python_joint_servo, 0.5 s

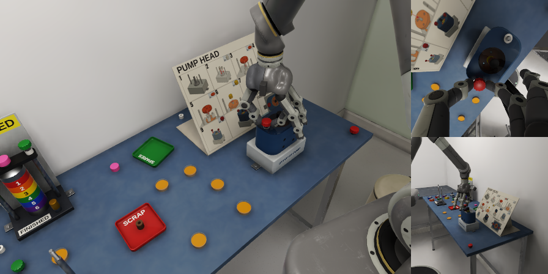R joints -11 24 -17 117 -4 48 111, 526 -33 173, -2 -2 -100, -70 -71 3, 22, tips 0 -24 175, 30 95 177, 0 21 177, -30 95 177. Torso joints 858. Base. Camera -13 329 703, 70 -23 -68, -37 -92 -7
arm.servo_j([-0.197, 0.418, -0.294, 2.037, -0.078, 0.845, 1.941])
arm.gripper.move(0.022)
arm.move_thumb(0.000, -0.024, 0.175)
arm.move_index(0.030, 0.095, 0.177)
arm.move_middle(0.000, 0.021, 0.177)
arm.move_ring(-0.030, 0.095, 0.177)
torso.move(0.858)
base.move(0.000, 0.000, 0.000)

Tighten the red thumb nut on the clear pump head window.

arm.servo_j([-0.274, 0.438, -0.395, 2.025, -0.008, 0.880, 2.297])
arm.gripper.move(0.027)
arm.move_thumb(0.000, -0.027, 0.175)
arm.move_index(0.030, 0.094, 0.177)
arm.move_middle(0.000, 0.024, 0.178)
